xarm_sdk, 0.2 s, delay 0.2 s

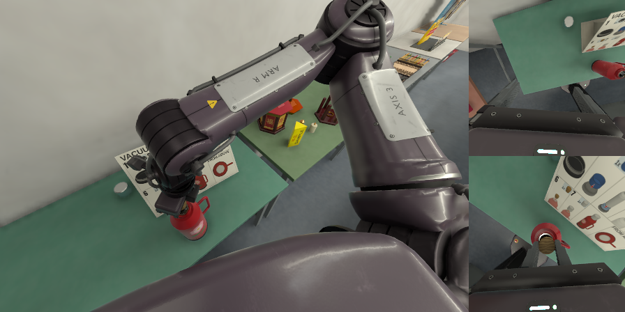R 327 72 265, 13 22 -97, 86 -50 0, 31. L 339 476 469, 0 0 -100, 0 -100 0, 110. Base. Head -18 52. Camera 126 -19 679, 58 -19 -79, -31 -95 0
right.set_servo_cartesian([326.7, 72.5, 264.5, 179.8, -14.8, 59.8])
right.set_gripper_position(240)
left.set_servo_cartesian([339.1, 476.3, 468.8, 179.9, 0.1, 0.0])
left.set_gripper_position(850)
base.move(0.0, 0.0, 0.0)
head.move(-17.9, 52.0)

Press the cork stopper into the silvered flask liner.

right.set_servo_cartesian([323.1, 78.0, 259.9, 180.0, -15.1, 60.0])
right.set_gripper_position(0)
left.set_servo_cartesian([339.3, 474.9, 469.3, 179.9, 0.1, 0.0])
base.move(0.0, 0.1, 0.0)
head.move(-17.8, 52.0)
